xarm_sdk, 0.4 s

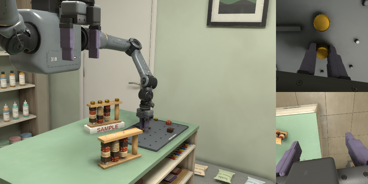R 511 -428 515, 0 0 -100, 0 -100 0, 94. L 322 425 23, 0 0 -100, 96 -28 0, 25. Base. Camera 926 -977 563, -41 89 -20, 90 43 4
right.set_servo_cartesian([510.6, -428.1, 515.0, 180.0, 0.0, 0.0])
right.set_gripper_position(850)
left.set_servo_cartesian([322.4, 425.3, 22.9, -179.9, 0.2, 73.9])
left.set_gripper_position(227)
base.move(0.0, 0.0, 0.0)

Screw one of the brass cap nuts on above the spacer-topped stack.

left.set_servo_cartesian([322.6, 423.1, 48.9, -179.9, 0.2, 74.4])
left.set_gripper_position(0)
base.move(-0.2, -0.2, 0.0)
